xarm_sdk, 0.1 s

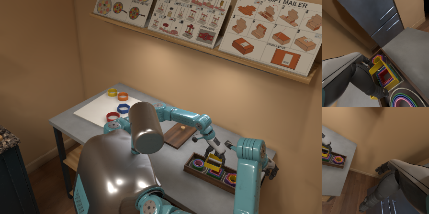R 436 -363 389, 0 0 -100, 100 0 0, 96, tips 15 -12 123, 21 106 124, 4 106 125. L 570 -15 103, -1 1 -100, -56 83 1, 51, tips 15 -2 125, 15 -92 126, 7 -45 62. Base. Camera -190 -759 1110, 40 72 -56, 89 -45 6
right.set_servo_cartesian([436.1, -363.2, 389.1, -179.8, 0.0, 90.0])
right.set_gripper_position(850)
right.move_thumb(15.0, -12.0, 123.1)
right.move_index(21.2, 105.6, 124.3)
right.move_middle(4.0, 106.3, 125.3)
left.set_servo_cartesian([570.4, -14.6, 103.1, 179.4, -0.1, -146.1])
left.set_gripper_position(454)
left.move_thumb(15.4, -2.3, 124.7)
left.move_index(14.8, -92.4, 125.5)
left.move_middle(6.7, -44.7, 62.5)
base.move(0.0, 0.0, 0.0)

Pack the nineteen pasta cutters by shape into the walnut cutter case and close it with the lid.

right.set_servo_cartesian([436.0, -362.7, 389.5, -179.8, 0.0, 90.0])
left.set_servo_cartesian([576.8, -32.1, 87.7, 179.9, -0.1, -146.2])
left.set_gripper_position(321)
left.move_thumb(15.5, -13.3, 125.3)
left.move_index(15.7, -81.5, 125.9)
left.move_middle(6.6, -44.2, 63.2)
base.move(0.0, 0.1, 0.0)
